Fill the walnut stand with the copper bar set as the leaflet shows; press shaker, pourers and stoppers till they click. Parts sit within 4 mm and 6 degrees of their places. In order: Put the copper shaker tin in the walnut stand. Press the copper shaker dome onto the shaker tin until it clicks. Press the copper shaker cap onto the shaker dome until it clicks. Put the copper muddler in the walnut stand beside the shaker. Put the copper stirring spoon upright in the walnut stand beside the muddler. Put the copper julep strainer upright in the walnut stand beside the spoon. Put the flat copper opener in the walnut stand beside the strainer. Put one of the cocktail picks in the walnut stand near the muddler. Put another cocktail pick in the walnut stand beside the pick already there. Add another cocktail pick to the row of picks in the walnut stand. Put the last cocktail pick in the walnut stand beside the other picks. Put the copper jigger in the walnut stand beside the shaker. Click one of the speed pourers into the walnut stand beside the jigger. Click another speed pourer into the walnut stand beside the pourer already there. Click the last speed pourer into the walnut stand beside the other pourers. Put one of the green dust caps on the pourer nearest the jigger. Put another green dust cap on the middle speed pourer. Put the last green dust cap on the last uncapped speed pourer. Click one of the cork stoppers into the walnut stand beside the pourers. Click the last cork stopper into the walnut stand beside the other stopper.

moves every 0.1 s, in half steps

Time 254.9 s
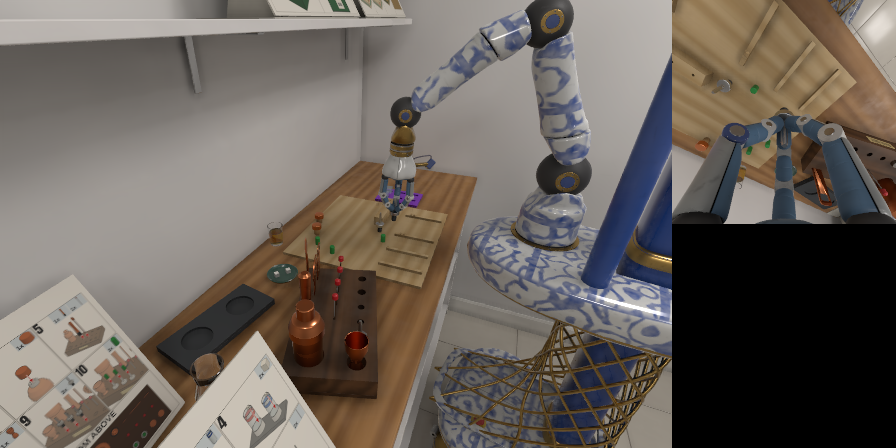C530 R538611467498600501475500403003t500491646i508505646m492505646e605501457

R464482398498494500500t500509496i490494494m512493493
R464486396498494500500t500510495i489493493m513492492
R462488396498494502500t500509495i490494493m512493493
R462490398498492502500t500507496i492496495m509494494
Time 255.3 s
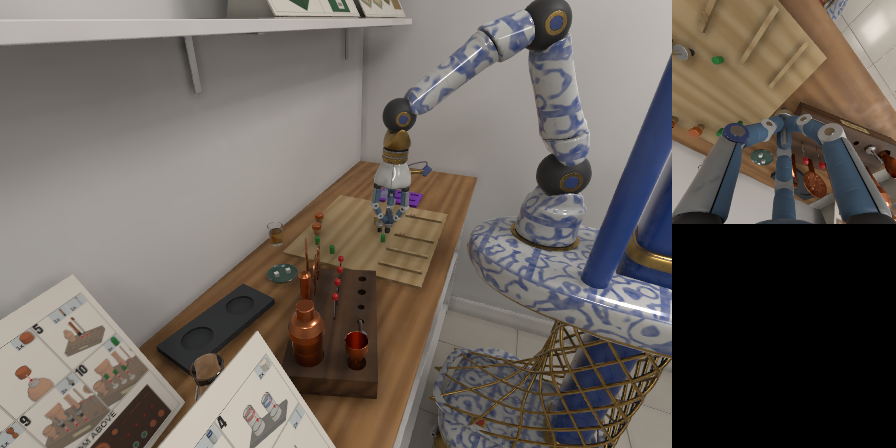C530 R530608445497600500480500402003t500491646i509505646m492505647e602502452

R464492396498492502500t500508495i490495494m511493493e470512470
R464494396498494502500t500508496i491495495m510494494e467514466
R464498396498494502500t500507496e463518469
R464502398496494501500t500508496e459522469
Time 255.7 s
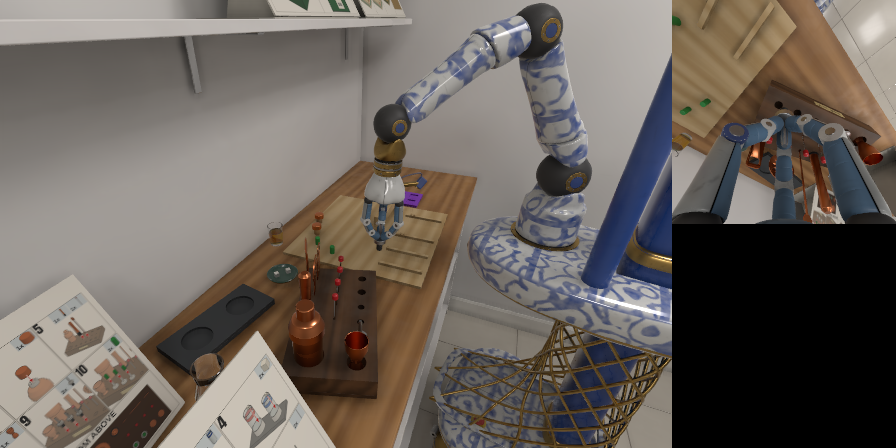C530 R523608423497600500484499401003t500491646i509505646m492505646e595505445

R464508398496494503500t500509496i489494494m511493493
R464514398498494502500t500510495i488493493m513492492
R464520400498494502500
R465530404498494502500
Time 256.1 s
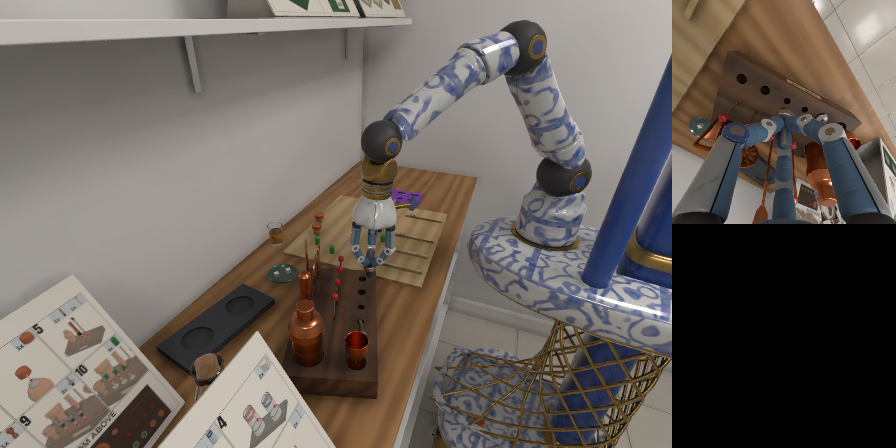C530 R515611402496600499489498401003t500491646i509505646m492505646e585512437

R468542414498494502500
R477554436498496502500
R485558462
R494544485
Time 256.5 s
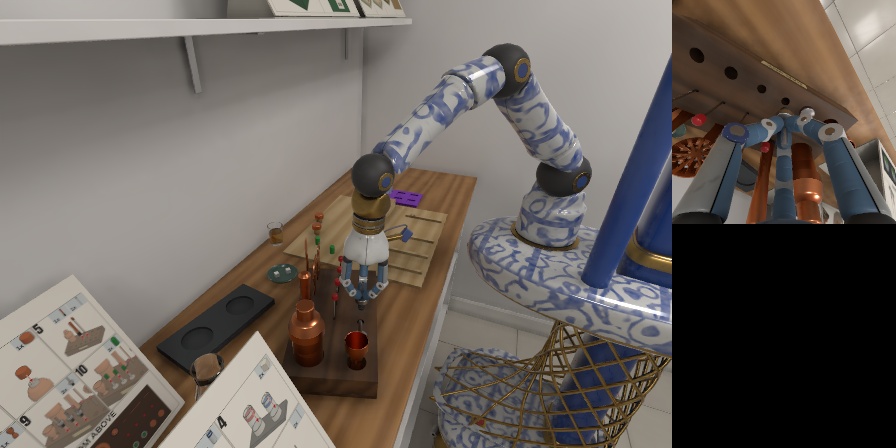C530 R511622390496600499491498400003t500491646i509505646m492505646e576521429

R497528496
R500514500t500509496i489494494m511493494
Rt500507496i492495495m509494494
hold
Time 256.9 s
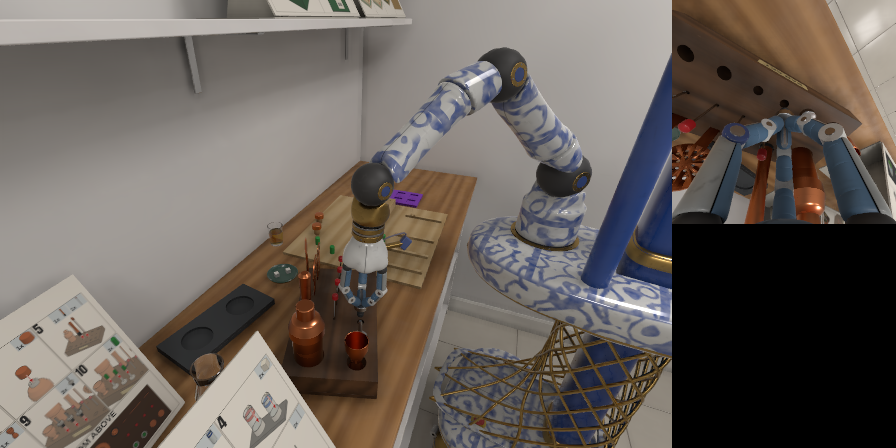C530 R511625390495600498491498400003t500491646i509505646m492505647e575522428

hold
Rm509495495
hold
R500500502500498500500
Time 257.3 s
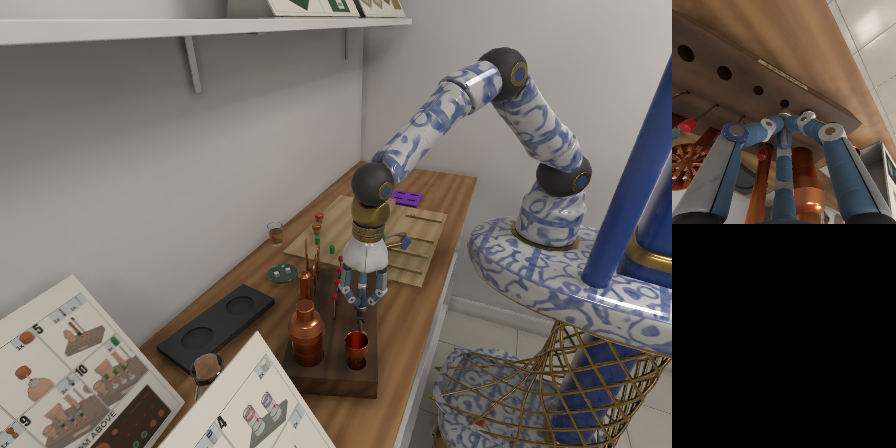C530 R511625390495600498491498400003t500491646i509505646m492505646e575522428

hold
hold
hold
R502504500500500502500
R502508500
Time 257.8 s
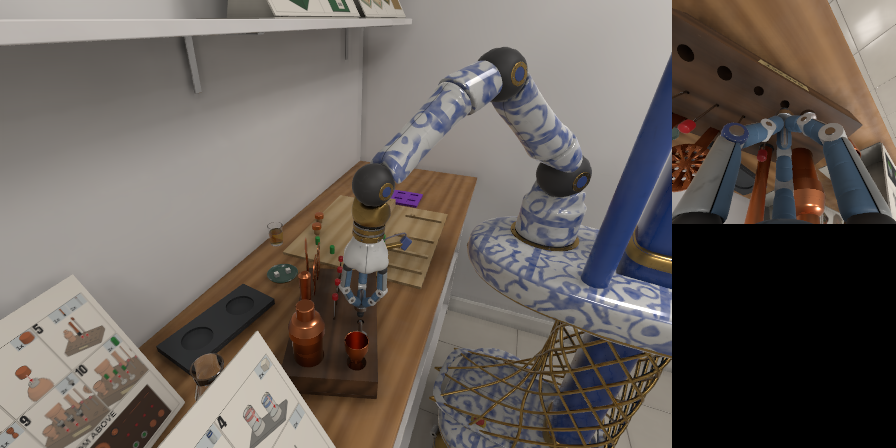C530 R511626390495600498492498400003t500491646i509505646m492505646e575522428

R502512500
R502514500
R502516500498500502500
R500516500
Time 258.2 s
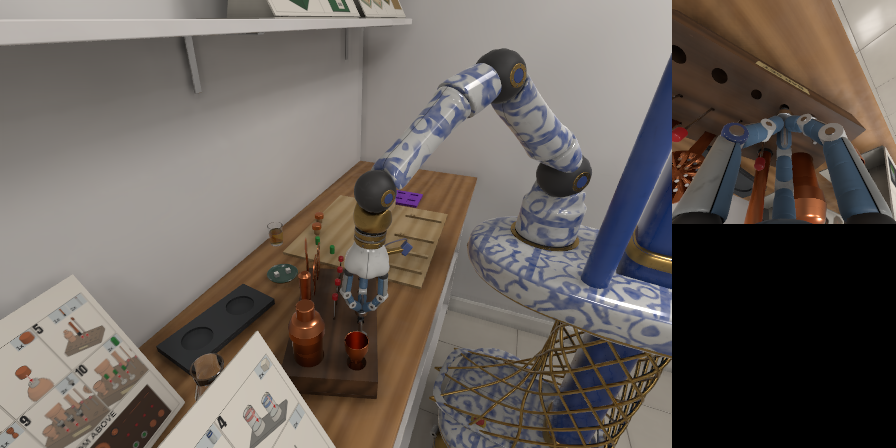C530 R511629390494600498492497400003t500491646i509505646m492505646e574523428

R500514502
R500510500
R500506500
hold
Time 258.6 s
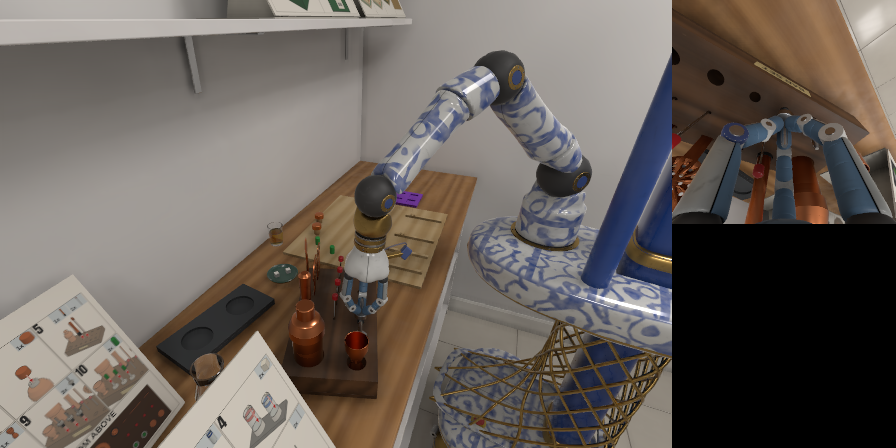C530 R511631390494600497492497400003t500491646i509505646m492505646e574524428

hold
hold
R500506500t500513493i485492490m516490489
R500516500t500520488i476487482m524486481
R500524500t500521487i475486480m526485479
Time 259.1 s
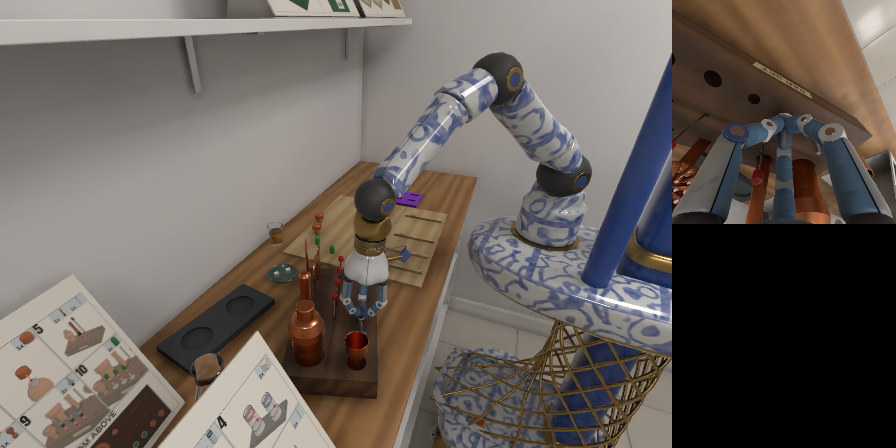C530 R511633390494600497492497400002t500492646i508505645m492505646e573524428

R500526500
R500524500
R502520500
R500522500t500523485i472484477m529483475
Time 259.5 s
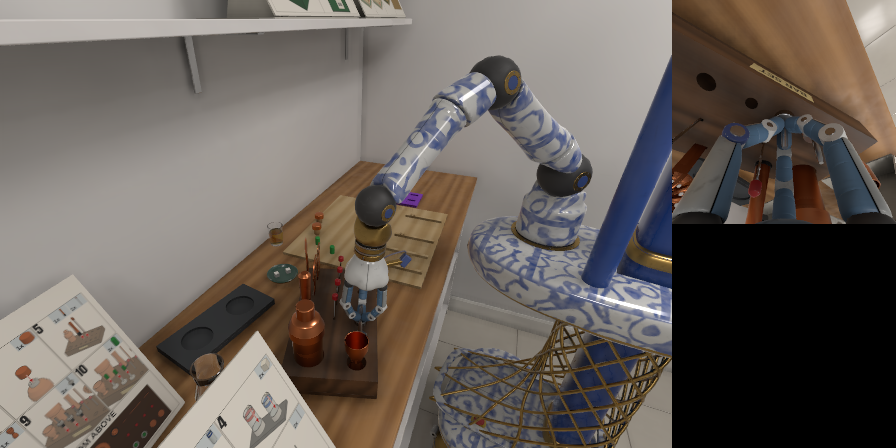C530 R511635390493600497492497400002t500492645i508505645m492505646e572526427

Rt500525482i470482473m532481471
Rt500528480i467481469m535480467
hold
R502518500
R502510500
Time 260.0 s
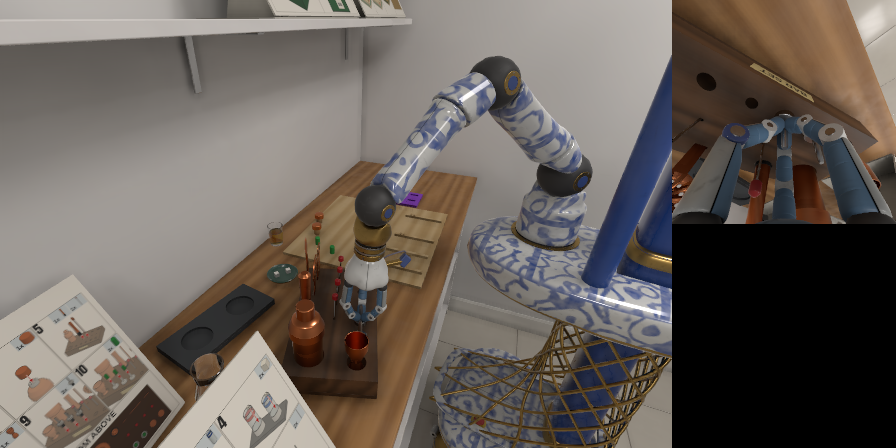C530 R511635390493600497492497400001t500492645i507505645m492505646e572526427

R502502500
R502496500
R502494500
R502492500
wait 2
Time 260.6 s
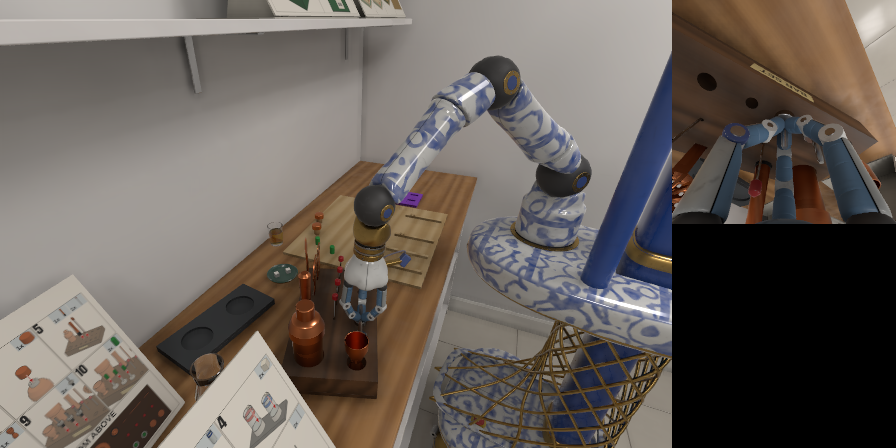C530 R511635390494600498492497400001t500492645i507505645m492505646e572526427

R502496500t500515491i482489487m520488486
R502498500t500501500i499500500m501500500
Rt500499500i501500500m499500500
Rt500499500i501501500m499501500
Rt500499499i501501499m499501499
Rt500498499i502501499m499501499
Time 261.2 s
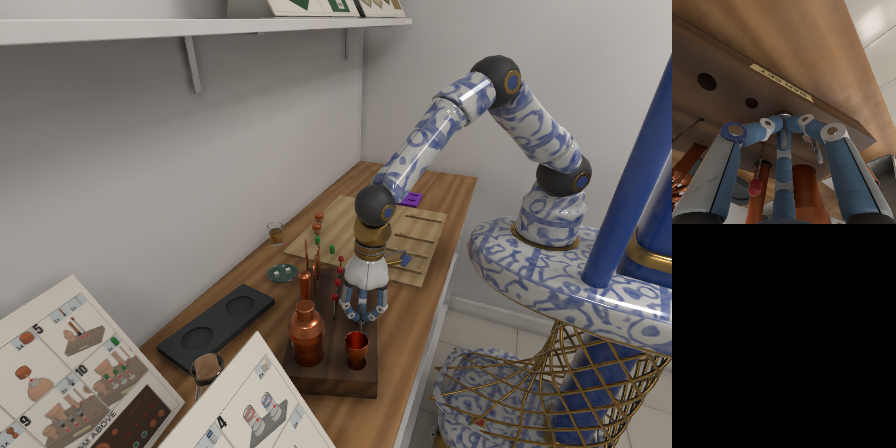C530 R511635390493600497492497400007t500489646i509506645m489506647e572526427

Rt500496499i503502500m498502499
Ri502501500
R500498502m498501500
R500486502t500496501i503501501m496502500
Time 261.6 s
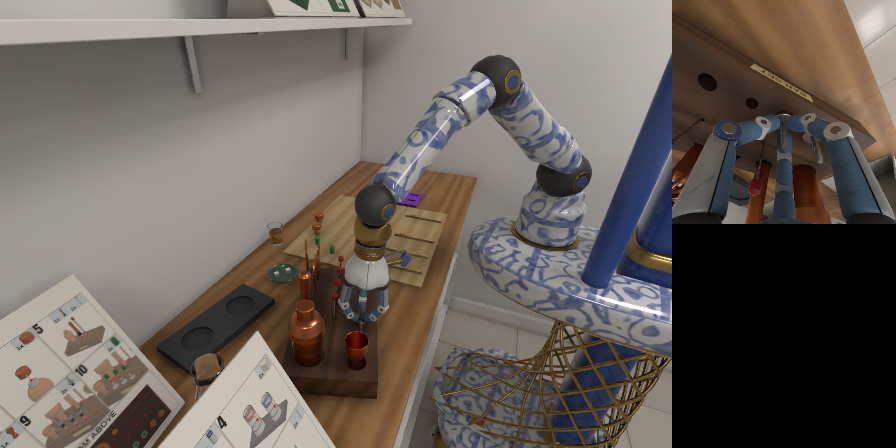C530 R511635390494600497492497400012t500486645i511508645m487508646e572525427

R500468500i504502501
R500440502500502500500t500497501
R504418512500504500500t500498501i503501501
R507412535500512498500
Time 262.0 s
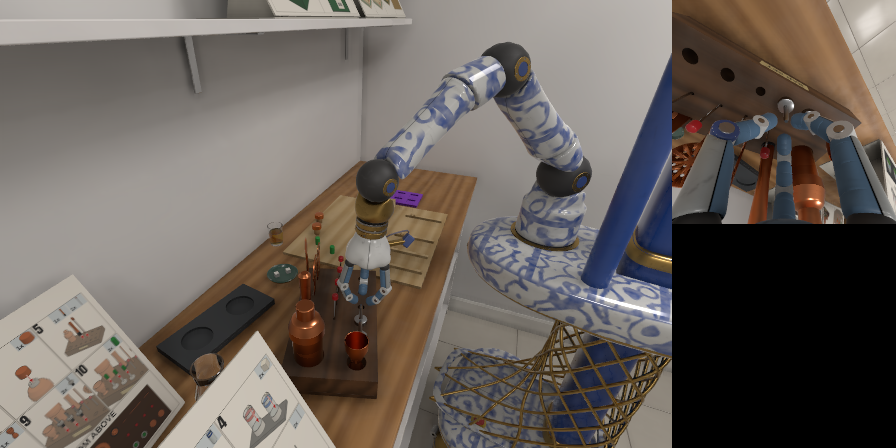C530 R512621392493600497490497401020t500482646i515509646m484510646e576520430

R512422561500520498500
R517438582499528496500
R521452598499532496500
R522466606499536496500
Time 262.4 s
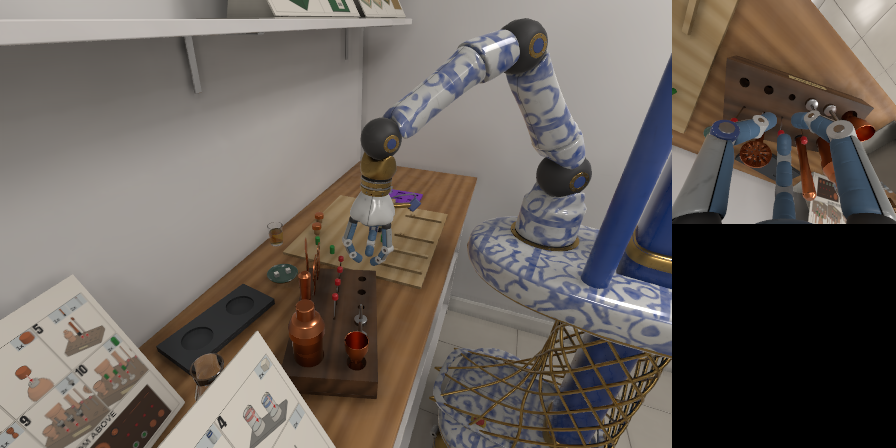C530 R515609409494600498469496405021t500482647i516509646m484510646e585511438

R523476608499536496500
R523482610499536496500
R523486610499536496500
R523490610499538496500
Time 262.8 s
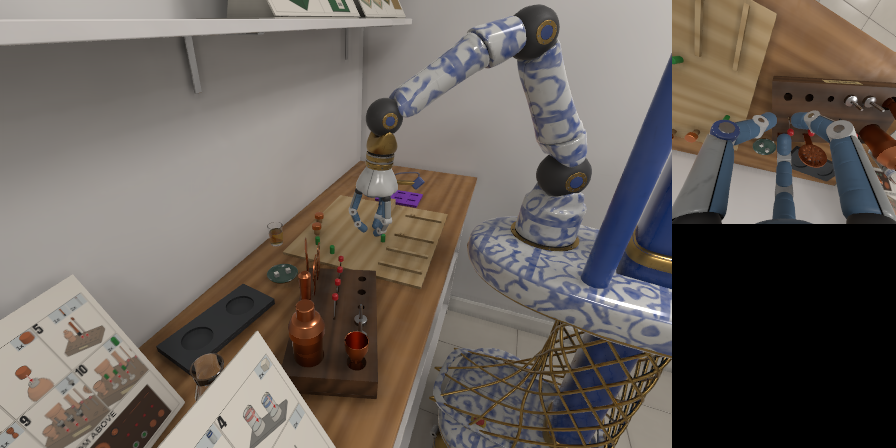C530 R520605432496600498445496416021t500482647i516509646m484510646e593505446

R523494610499538496500
R523500610499536496500e519492520
R523504612497536496500
R523506610498538498500
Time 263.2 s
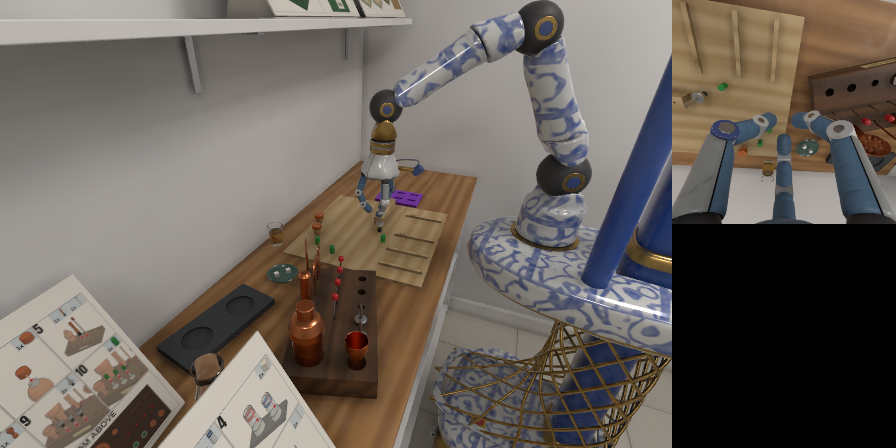C530 R525605455497600497425496434021t500482647i516509646m484510646e598503451

R521510612500538498500
R523516608500536498500
R523520608498536498500
R523526608498536498500
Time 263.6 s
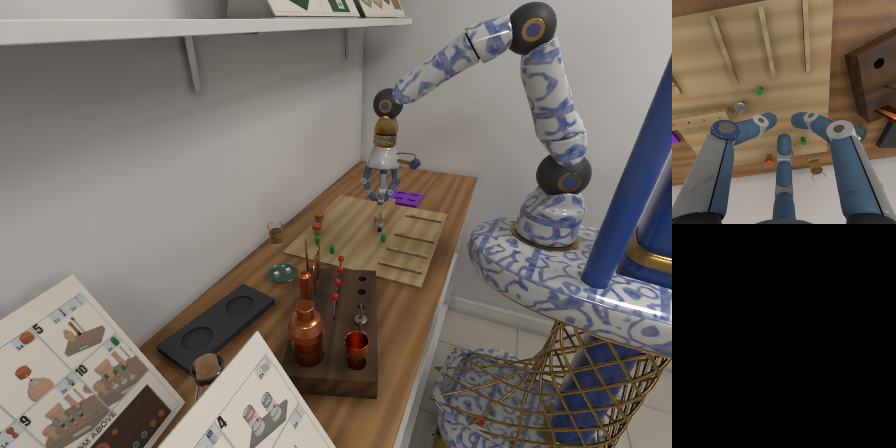C530 R529609478497600496410496457021t500482647i516509646m484510646e598504457

R522534606500534498500
R519546598500532500500
R518556586498530500500
R513564565498522500500
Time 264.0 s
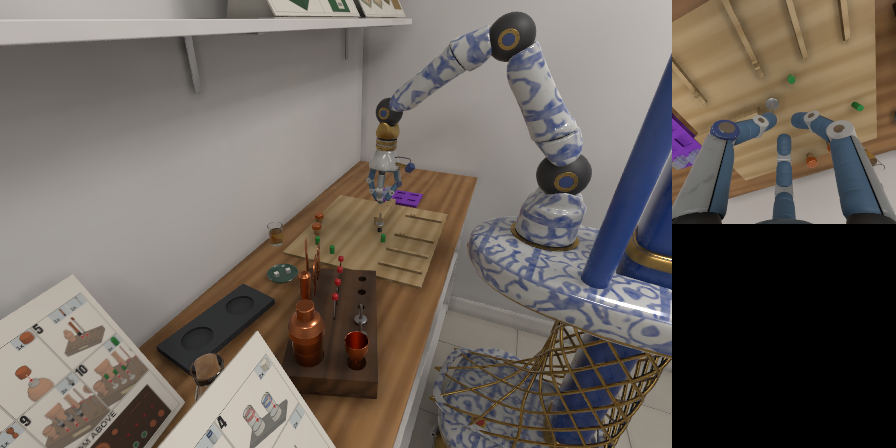C530 R533618496497600495403496476021t500482647i516509646m484510646e593508465

R507562539500512500500
R504548518502506500500
R503530506
R500514500
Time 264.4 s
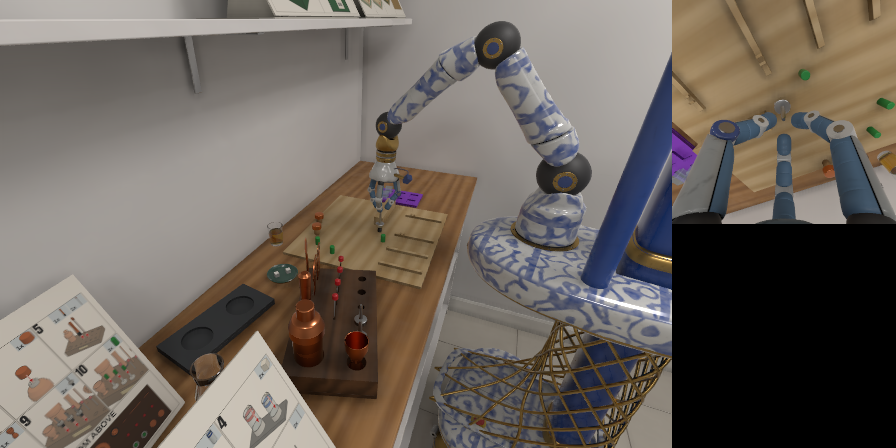C530 R534628501497600495402497482021t500482647i516509646m484510646e588512470

R500504498
hold
hold
hold
R500508500
